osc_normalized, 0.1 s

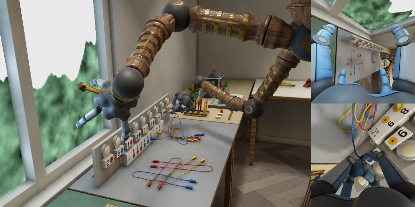R 802 -507 119, 64 1 -77, 77 0 64, 0, tips 0 18 151, 13 0 177, 0 -24 110, -13 0 177. L 704 454 439, 61 -61 -51, 56 -13 82, 195, tips 0 110 179, 110 0 179, 0 -110 179, -110 0 179. Base. Camera 186 1275 747, 37 -88 -29, -93 -38 -3

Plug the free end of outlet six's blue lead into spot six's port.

[0.036, 0.002, 0.001, 0.000, 0.000, 0.000, 1.00, 0.000, 0.000, 0.000, 0.000, 0.000, 0.000, 0.000, 0.000, 0.000, 0.000, 0.000, 0.000, 0.002, -0.001, -0.001, 0.000, 0.000, 0.000, -1.00, 0.000, 0.000, 0.000, 0.000, 0.000, 0.000, 0.000, 0.000, 0.000, 0.000, 0.000, 0.000, 0.000, 0.000, 0.000]
